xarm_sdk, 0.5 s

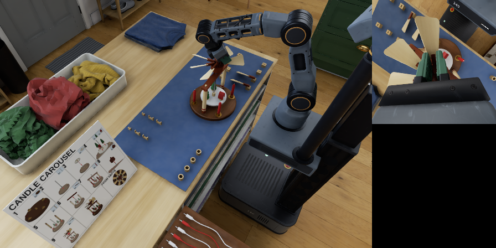R 418 23 304, -40 -40 -82, -70 71 0, 13. Base. Camera 66 910 1083, 32 -50 -81, -84 -54 0
arm.set_servo_cartesian([418.1, 23.4, 304.0, -179.8, -34.7, -135.6])
arm.set_gripper_position(116)
base.move(0.0, 0.0, 0.0)

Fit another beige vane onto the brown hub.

arm.set_servo_cartesian([417.4, 18.0, 334.7, -179.8, -34.7, -136.1])
base.move(0.1, 0.0, 0.0)
